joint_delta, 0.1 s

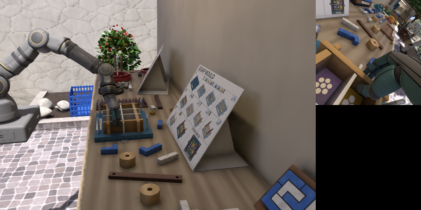R joints -15 44 -37 85 -19 46 93, 552 -205 64, 11 -6 -99, 1 -100 6, 19, tips 13 24 104, 18 55 106, 4 55 105. Torso joints 534. Base. Camera 531 -1267 490, 16 93 -32, 98 -17 0

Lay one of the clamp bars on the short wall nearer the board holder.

R496477498494497522483501t500500500i499500500m499500501 B500500500
